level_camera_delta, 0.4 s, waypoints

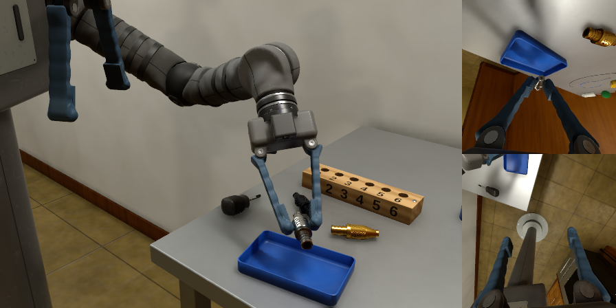R -176 153 542, 0 100 0, -22 0 -98, 124. L 98 336 533, 15 71 -69, 99 -16 5, 22. Camera 417, 0 40 92, 100 0 0

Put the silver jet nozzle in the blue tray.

R500500500 L496514492495488517478
